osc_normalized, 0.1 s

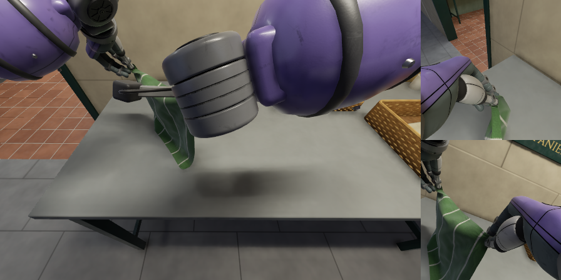R 480 43 256, 40 21 -89, 92 -10 38, 0, tips 14 44 124, 20 53 126, 3 47 125, -12 47 121. L 640 233 258, 42 -26 -87, -37 -92 10, 0, tips 17 -46 125, 22 -56 127, 3 -51 127, -13 -47 122. Base. Head 0 49. Camera 178 0 464, 66 0 -75, 0 -100 0

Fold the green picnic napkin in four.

[0.000, 0.000, 0.000, 0.000, 0.000, 0.000, 1.00, 0.000, 0.000, 0.000, 0.000, 0.000, 0.000, 0.000, 0.000, 0.000, 0.000, 0.000, 0.000, 0.000, 0.000, 0.000, 0.000, 0.000, 0.000, 1.00, 0.000, 0.000, 0.000, 0.000, 0.000, 0.000, 0.000, 0.000, 0.000, 0.000, 0.000, 0.000, 0.000, 0.000, 0.000, 0.000, 0.000]
